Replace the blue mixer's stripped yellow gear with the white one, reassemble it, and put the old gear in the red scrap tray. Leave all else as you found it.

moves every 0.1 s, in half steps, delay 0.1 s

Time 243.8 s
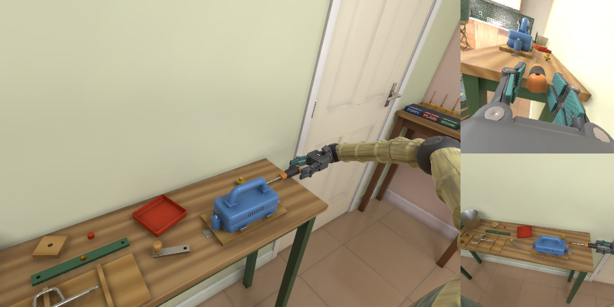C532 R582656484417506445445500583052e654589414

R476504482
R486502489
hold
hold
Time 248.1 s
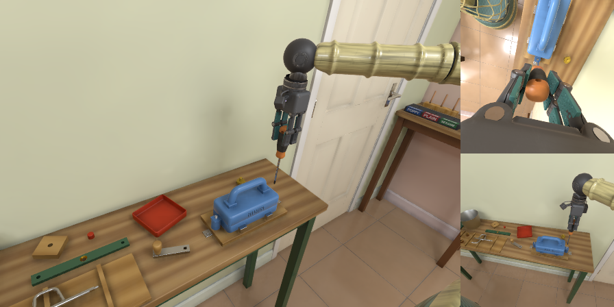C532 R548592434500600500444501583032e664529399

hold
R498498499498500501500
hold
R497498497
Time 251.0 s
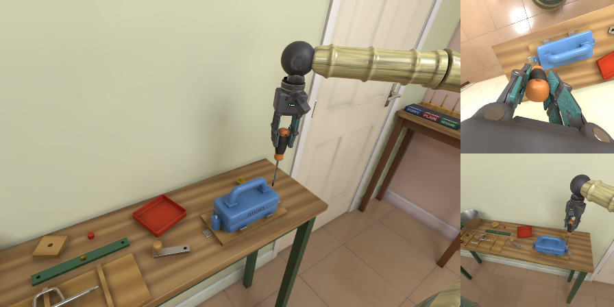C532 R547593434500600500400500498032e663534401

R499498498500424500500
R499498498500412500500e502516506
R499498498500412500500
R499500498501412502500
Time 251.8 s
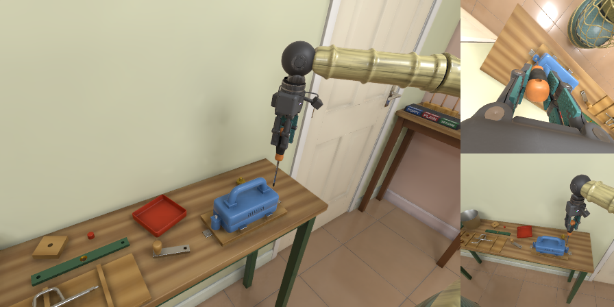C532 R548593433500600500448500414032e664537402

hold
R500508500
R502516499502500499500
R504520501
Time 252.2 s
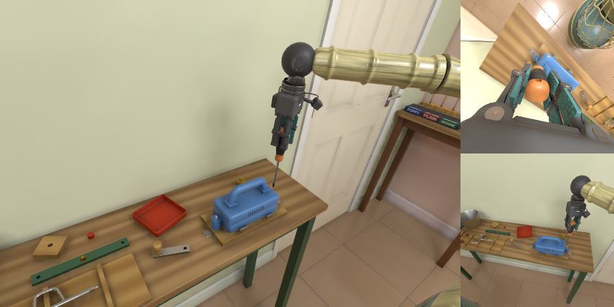C532 R548594434500600500449500414032e664537402

R504518501502500499500
R500510500502500499500
hold
hold
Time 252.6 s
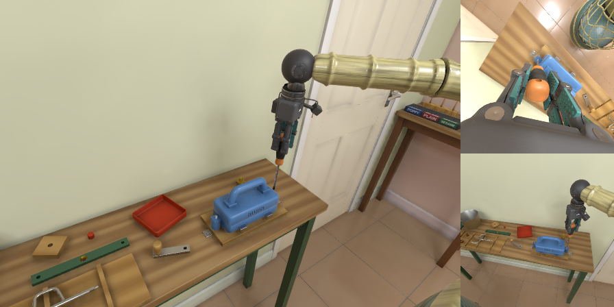C532 R548598434500600501449501414032e664539402

hold
hold
R500500500e501508502
R499504498
R499506498
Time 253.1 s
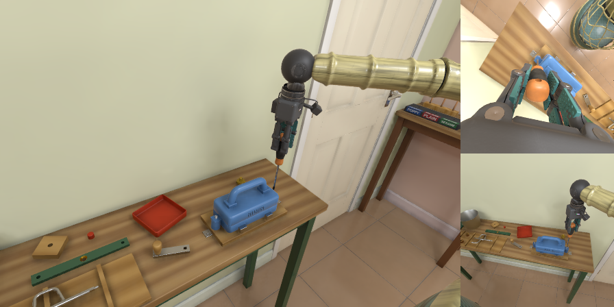C532 R548598434500600501449501414032e664539403

R499504498
R499504498
R499504498
R500504500
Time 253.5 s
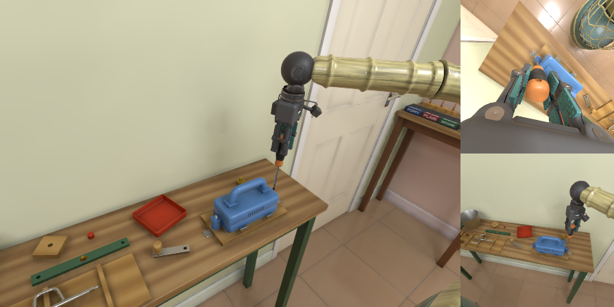C532 R549599434500600501449501414032e665540403

R500506500
R499498498
hold
hold
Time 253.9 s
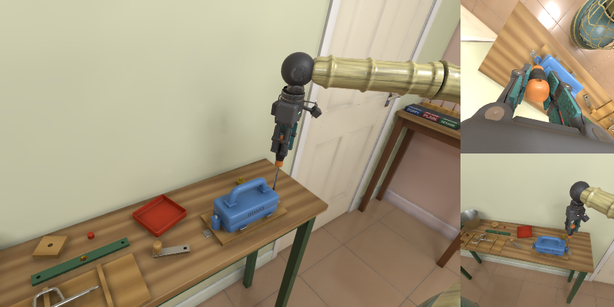C532 R549599434500600502449501414032e665540403

hold
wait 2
R500502500
R500506500500504500500
R500508500500526500500
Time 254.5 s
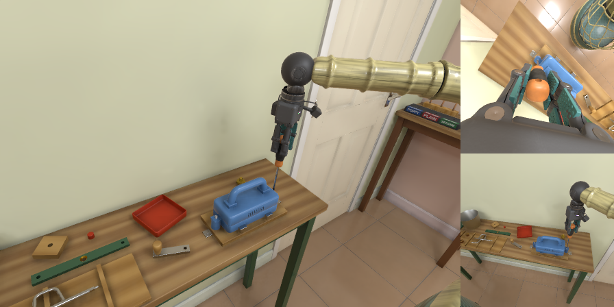C532 R549599434500600501449501414032e665540403

R500508500499554498500
R500508500499578498500
R500506500499594498500e496492499
R499506498501604498500
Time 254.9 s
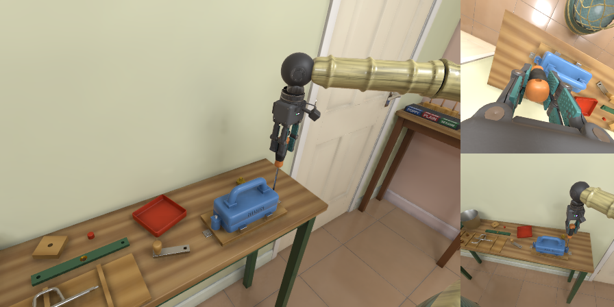C532 R549600434500600501422501438032e664538402

R500506500499606498500
R500506500499606498500e496490499
R500506500499606498500
R502506499499606498500
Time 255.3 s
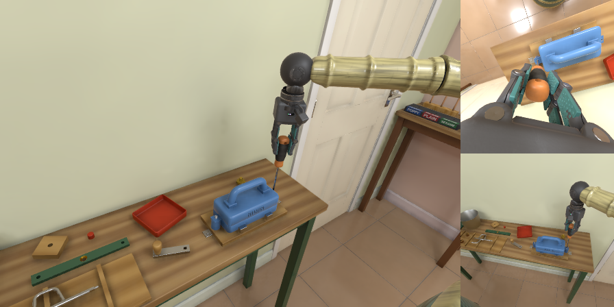C532 R549600434501600501401501511032e664536402

R499506498499608498500e497486497
R499506498499608498500
R500506500499606498500e495486497
R500506500499606498500
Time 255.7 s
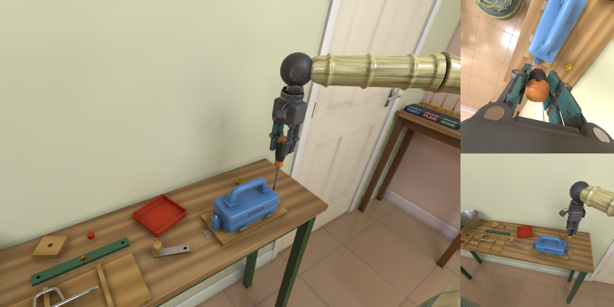C532 R549600434501600500438501579032e663533401

R499506498499606498500e494484495
R499506498499592498500
R500506500499572498500
R500506500498544499500
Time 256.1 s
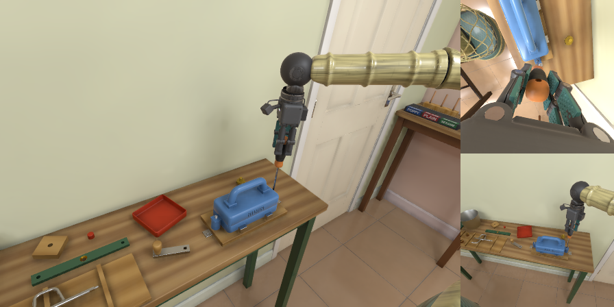C532 R549600434500600499508501600032e662529400

hold
hold
hold
R499506498499506498500
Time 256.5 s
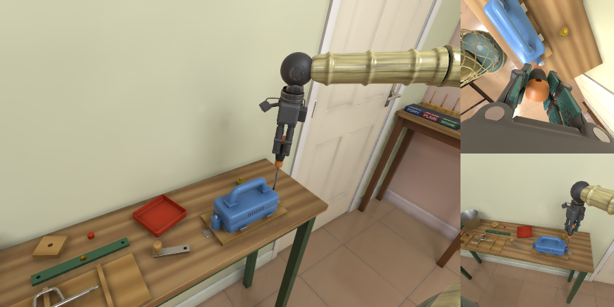C532 R549600434500600499527501596032e662528399

R500508500499528498500e499504502
R500508500499554498500
R500508500500580500500
R500508500500598500500e498480492
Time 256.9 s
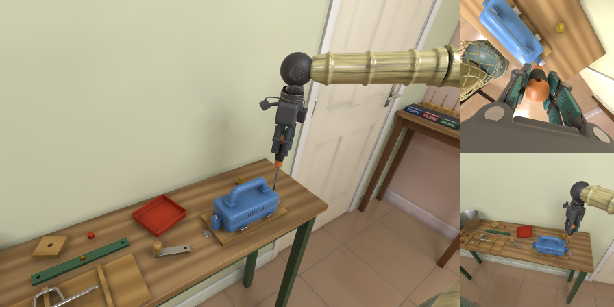C532 R549600434500600499546501589032e662528399

R500508500499604498500e496484495
R498508501499606498500e496480493
R500508500499608498500e493476492
R499508498500608500500e495474489
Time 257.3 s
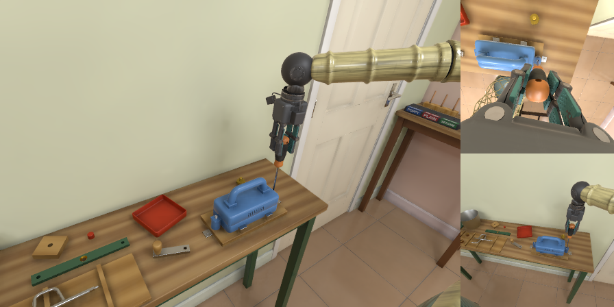C532 R549600434499600499594501533032e661523397

R499508498500608500500e492472488
R500508500500606500500e488472489
R498508501499606498500e486466487
R500508500500606500500e483464486
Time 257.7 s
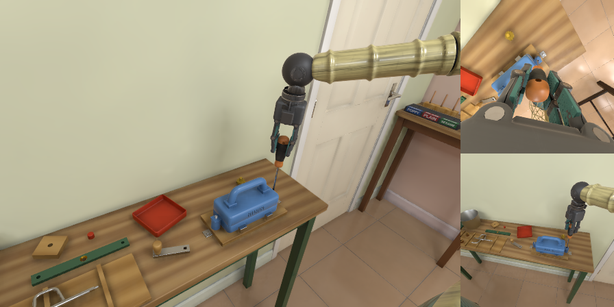C532 R549600434499600500590501456032e660517394

R500508500500608500500e483462484
R500508500500604500500e481462485
R500508500499590498500e479464485
R500508500499572498500e480470487
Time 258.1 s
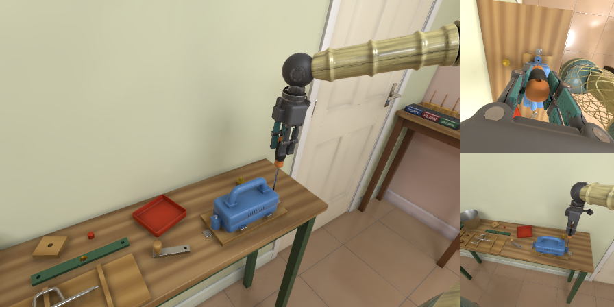C532 R549600434499600501532502405032e656508391

R499508498499540498500
R500508500500514500500
R500508500
hold
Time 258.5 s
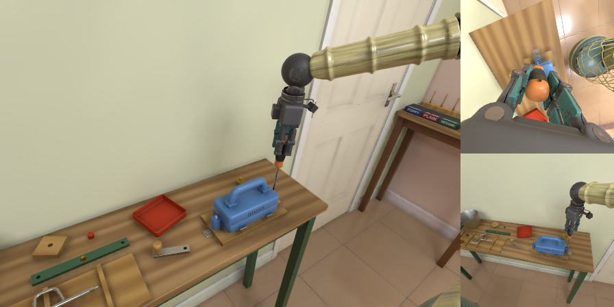C532 R549600434499600502499502400032e654504389

R500506500
R500498500
R500490500499496498500
R498488501499472498500
R498492499500446500500e514522513
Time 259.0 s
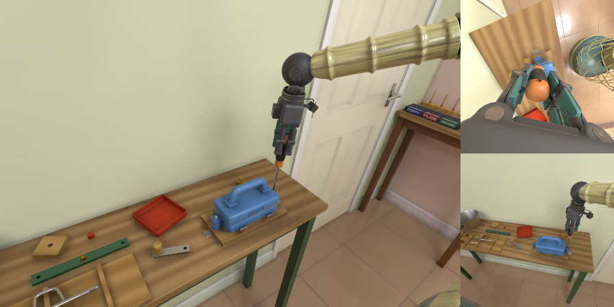C532 R549599434499600501500501400032e654504389

R498498499500422500500e522538519
R500500500500406500500
R500500500500398500500e520542517
R498496499501396502500
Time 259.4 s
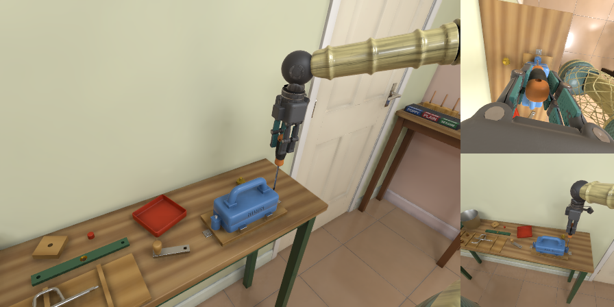C532 R549598434500600501552501414032e657510392

R499498498498396501500e515538516
R499498498500398500500
R499502498500398500500e510532514
R499500498500396500500
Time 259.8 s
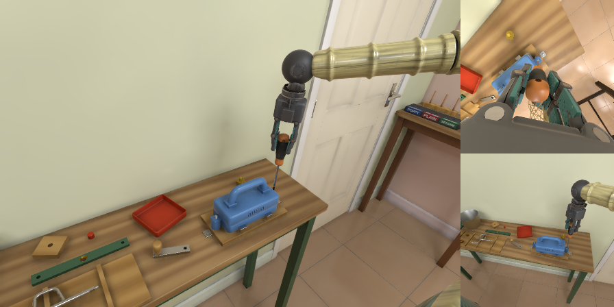C532 R549598434499600500597501475032e660518395

R499498498500396500500e507528510
R499498498500396500500
R499500498498396501500e505526511
R499498498498398501500
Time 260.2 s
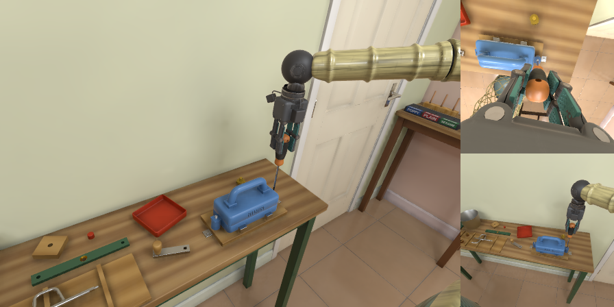C532 R549598434500600499586501551032e662524397

R499500498500396500500
R499498498501396502500e504522507
R499498498500396500500
R499498498500396500500e502520508
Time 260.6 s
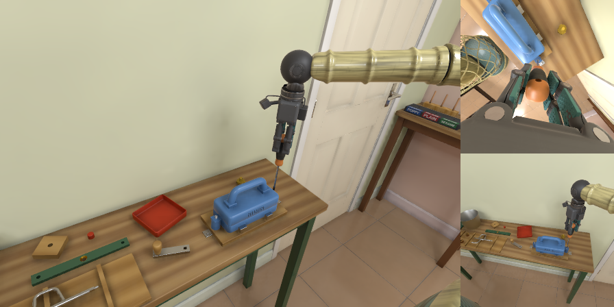C532 R549598434501600499525501597032e662528399

R498498499500396500500
R499500498500396500500
R499498498501396502500e504518505
R499498498501398502500
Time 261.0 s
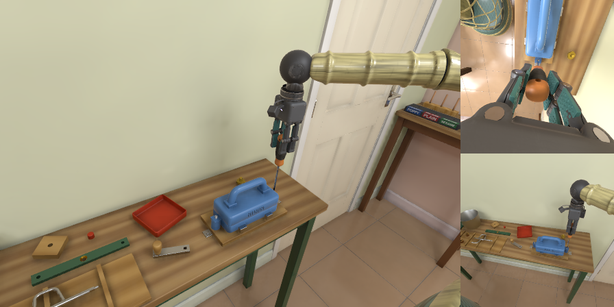C532 R549598434502600499449501586032e662532401

R500500500500396500500
R500498500500398500500e502516506
R498498499500414500500
R499500498500432500500
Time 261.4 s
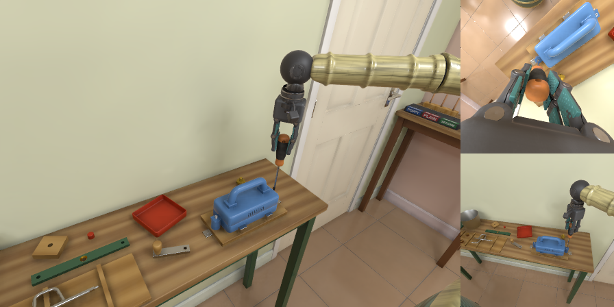C532 R549598434502600500404501526032e663535402

R499498498500462500500
R499498498500488500500
R499498498500498500500
hold
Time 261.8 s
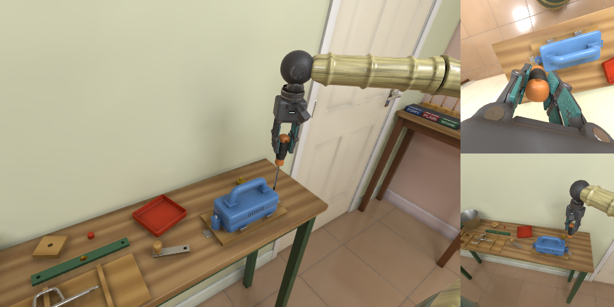C532 R549598434501600501400501495032e664536402

hold
R498504499
R498508499
R499510498
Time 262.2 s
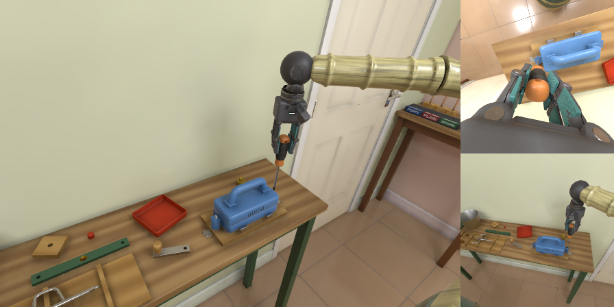C532 R549599434501600501400501494032e664536402

R501508498500504500500
R502506499499526498500
R500506500499554498500e496498501
R500506500499580498500
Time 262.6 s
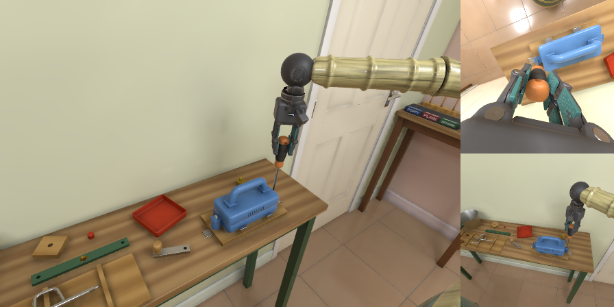C532 R549600434501600501400501508032e664536402

R500506500499596498500
R499506498499602498500e496492499
R499506498499606498500
R500506500499606498500
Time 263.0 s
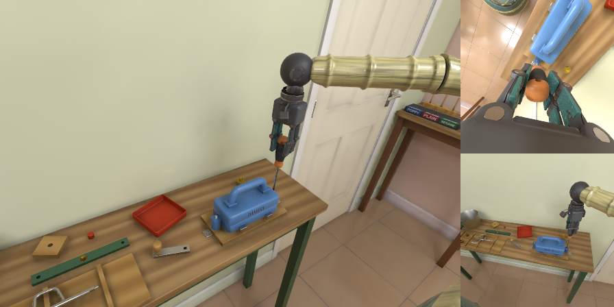C532 R549600434501600500429501571032e663535401

R500506500499604498500
R499506498499604498500e495486497
R499506498499606498500
R500506500498606499500e496486495
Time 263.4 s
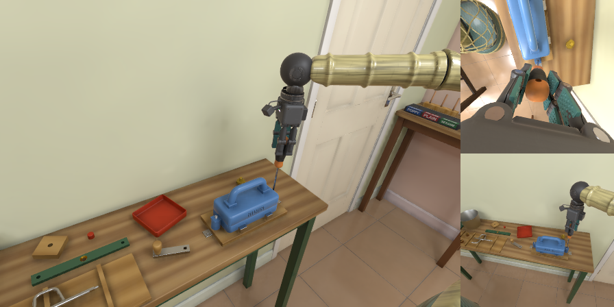C532 R549600434501600500499500600032e663531400

R500506500498606499500
R499506498499604498500e496484495
R498506499499604498500
R500506500500606500500e496482493
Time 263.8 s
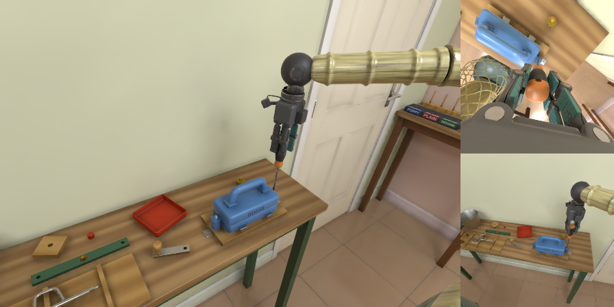C532 R549600434500600499570501571032e662527399

R500506500500606500500
R500506500500604500500e495480491
R498506501499604498500
R498506501499606498500e491474492
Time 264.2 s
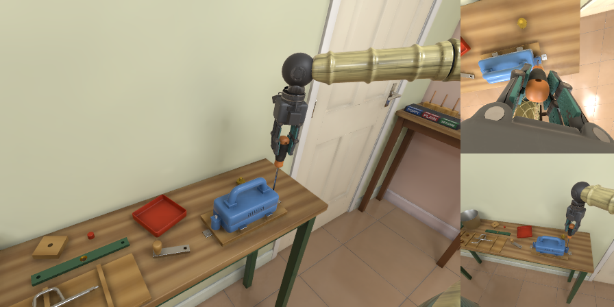C532 R549600434499600499600501501032e661523397

R499506498500606500500
R499506498500606500500e490472488
R500506500500606500500
R498506501499604498500e483466486
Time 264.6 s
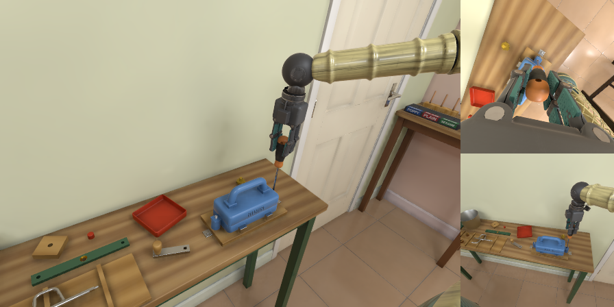C532 R549600434499600501571501430032e659516394

R500506500499602498500
R500506500500590500500e483466486
R499506498500570500500
R499506498499540498500
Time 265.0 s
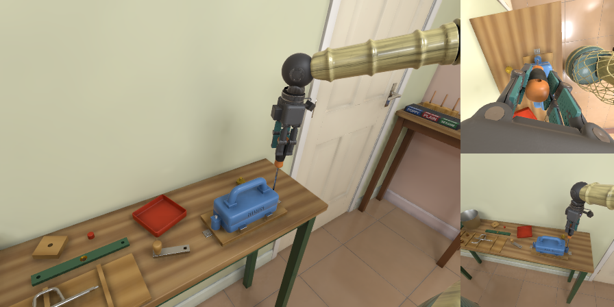C532 R549600434499600501510501401032e656508391

hold
hold
hold
R500498500e505506503
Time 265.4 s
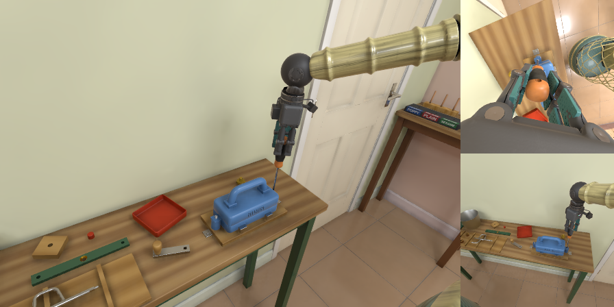C532 R548600434499600502499501400032e654505390

R500490500500496500500
R500488500500474500500
R499492498500446500500e511520509
R498496499500422500500e515534516
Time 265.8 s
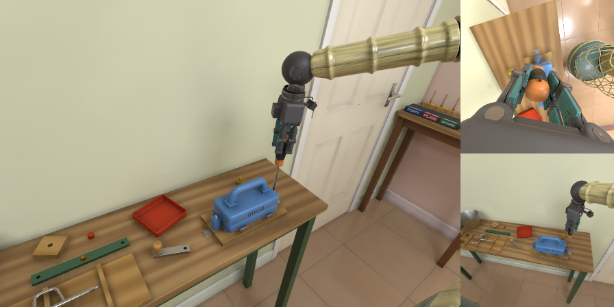C532 R549598434499600501513501401032e655507390

R498500501500406500500
R500500500500398500500e517540516
R499498496500396500500
R499498498500398500500e515536514
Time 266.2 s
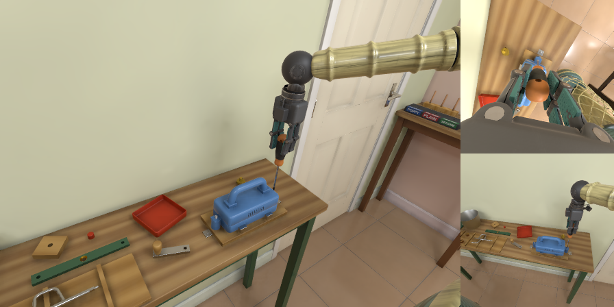C532 R548599434499600500575501433032e659514393

R499498498500398500500
R499500498498396501500e510530512
R499500498498396501500
R499498498500396500500e507526510
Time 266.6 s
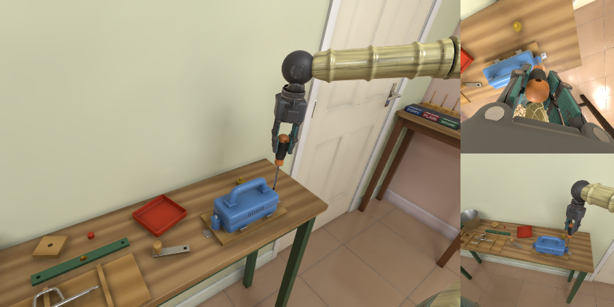C532 R548598434499600499600501505032e661521396

R499498498501396502500
R499500498501398502500e505524509
R499500498500398500500
R499498498500396500500e502518508
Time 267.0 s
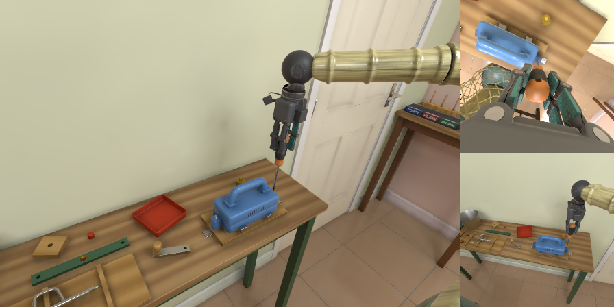C532 R549599434500600499568501573032e662527398

R499498498500396500500
R499498498500396500500e502520508
R500498500500396500500
R500500500500396500500
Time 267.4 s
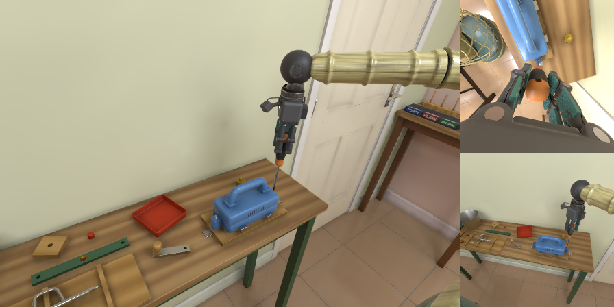C532 R549598434501600499496501600032e663530400

R499498498501398502500e504518505
R499498498501396502500
R500500500500396500500
R499498498500396500500e502514506
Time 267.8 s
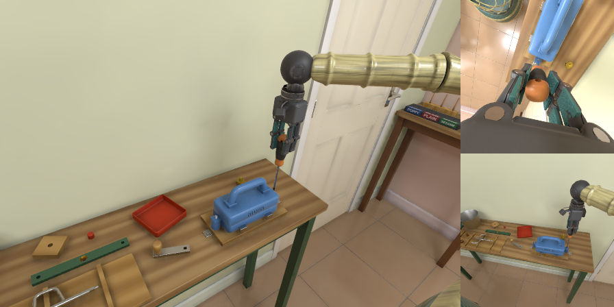C532 R549598434501600500427501568032e663534401

R498498499500400500500
R498498499500412500500
R499498498500432500500e503514503
R499498498500462500500
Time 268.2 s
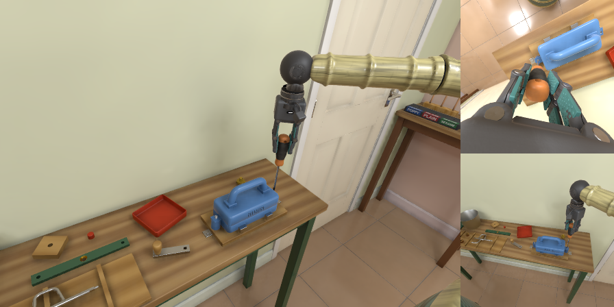C532 R549598434502600501400502505032e663536402

hold
R500498500500498500500
hold
hold
R498502499
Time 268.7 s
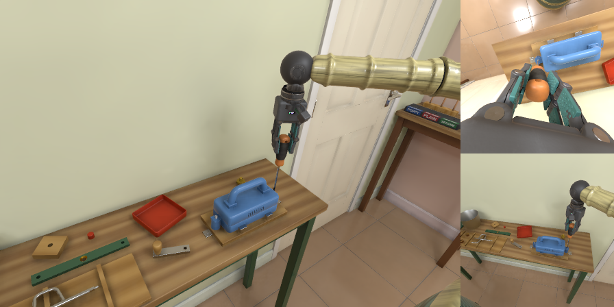C532 R549599434502600501400502494032e664538402

R498508499
R499510498
R501508498500504500500
R499506498499526498500
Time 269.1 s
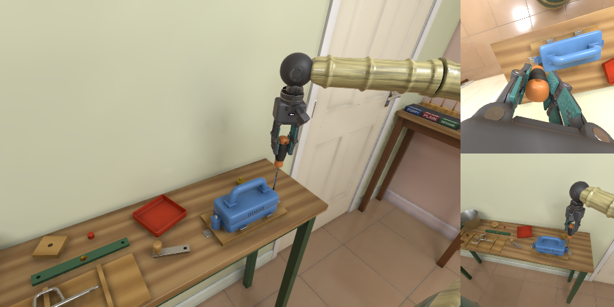C532 R549600434501600501400501494032e664538402

R499506498499554498500
R500506500499580498500
R500506500499596498500e496492499
R500506500499602498500
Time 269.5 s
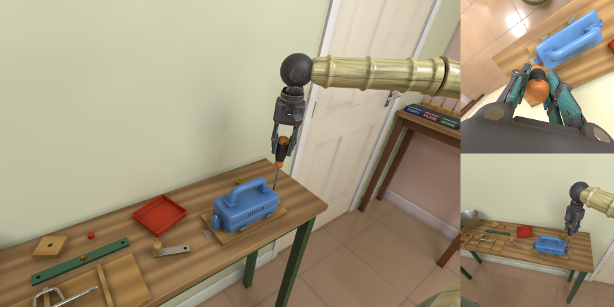C532 R549600434501600501405501531032e664536402

R499506498499606498500
R499506498499606498500e497486497
R499506498499604498500
R500506500498604499500
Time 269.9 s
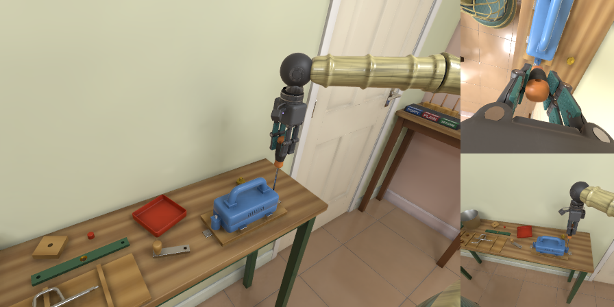C532 R549600434501600500453501588032e663534401

R500506500498606499500e497488497
R499506498499606498500
R499506498499604498500e498486494
R498506499499604498500
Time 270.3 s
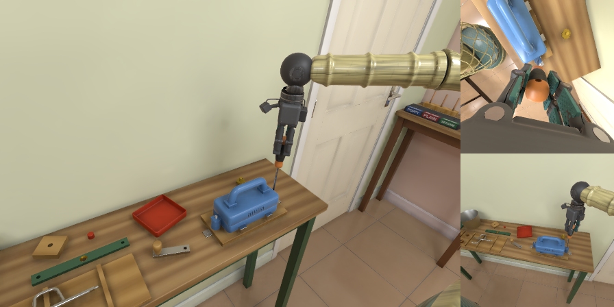C532 R549600434500600499529501596032e663530400

R498506499499606498500e496484495
R498506499500606500500
R500506500500606500500
R500506500500606500500e498482492
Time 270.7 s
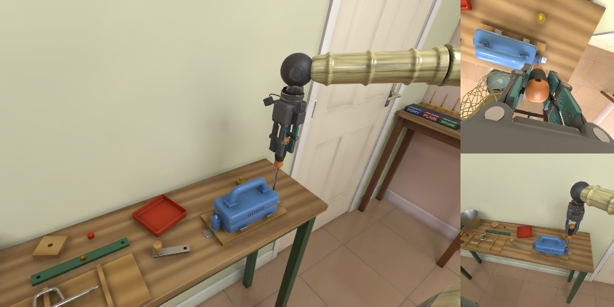C532 R548600434500600499588501548032e662526398

R498506501500606500500
R498506501500604500500e493476492
R500506500500604500500
R500506500500606500500e490472488
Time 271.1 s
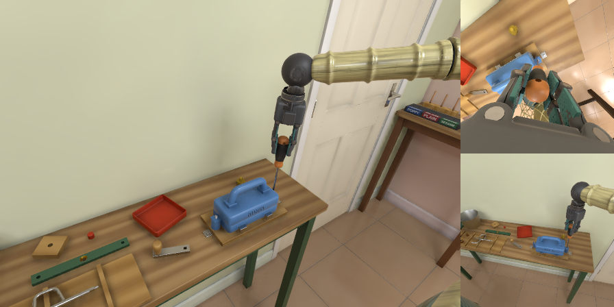C532 R548600434499600499596501472032e661521396

R500506500500606500500e488472489
R500506500499604498500e486468487
R500506500499602498500
R499506498501590498500e481466487
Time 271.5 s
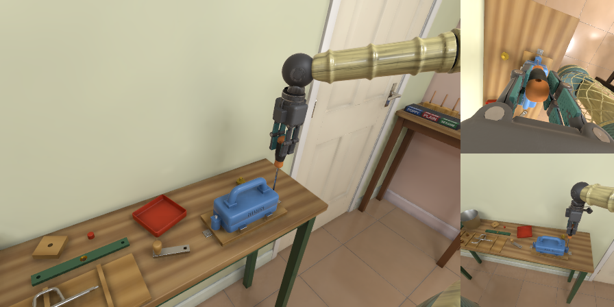C532 R549600434499600500549501413032e659514394

R499506498501570498500
R500506500499540498500
hold
hold
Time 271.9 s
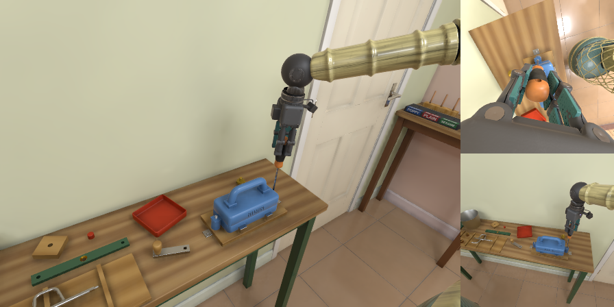C532 R548600434499600501500501400032e656508391

hold
R500498500
R500490500500496500500
R499488498500474500500e507510504
R499492498502448499500e512524511
